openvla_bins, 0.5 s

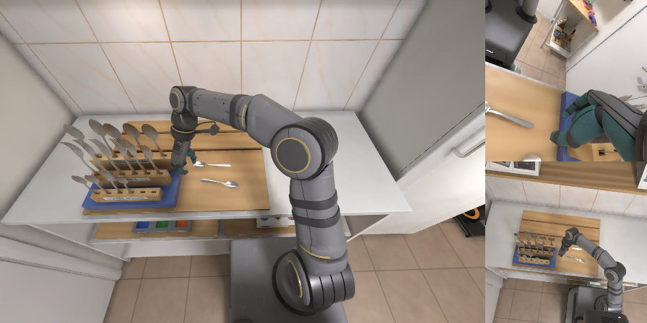R -168 16 601, 8 42 91, -53 79 -32, 16, tips 13 19 105, 13 58 106, 5 37 62. Base. Head -2 53. Camera 595, 0 -60 -80

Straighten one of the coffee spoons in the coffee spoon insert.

109 134 99 127 170 187 41 128 130 128 128 129 128 128 128 128 128 128 128 128 128
